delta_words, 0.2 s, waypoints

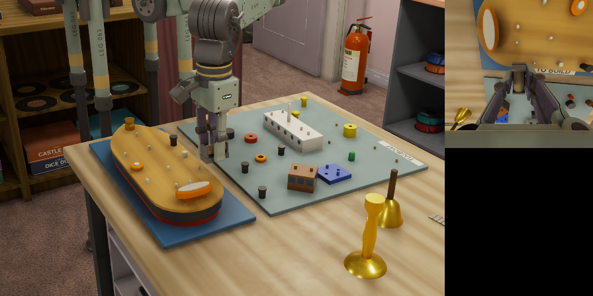R -15 478 926, 0 100 1, -54 -1 84, 23. Base. Camera 587, 0 46 89, 100 0 0

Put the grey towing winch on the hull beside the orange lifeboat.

R left 40 down 1 near 28 cw 3 close 10 B500500500
